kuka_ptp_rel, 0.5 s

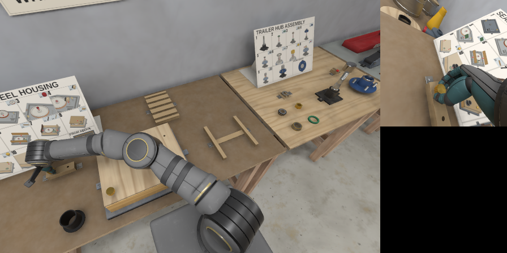R joints -23 79 65 49 -87 47 37, 509 479 838, 1 0 -100, 77 64 0, 19, tips 12 24 104, 18 55 105, 3 55 105. Torso joints 517. Base. Camera 9 128 1484, 57 -26 -78, -41 -91 0

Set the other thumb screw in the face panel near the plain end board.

PTP_REL {A1 5.29, A2 -3.80, A3 6.39, A4 3.96, A5 4.10, A6 3.27, A7 -10.05}
GRIP(3.6)
SET_index({index_x -0.6, index_y -1.7, index_z -0.1})
SET_middle({middle_x 0.0, middle_y -1.6, middle_z -0.7})
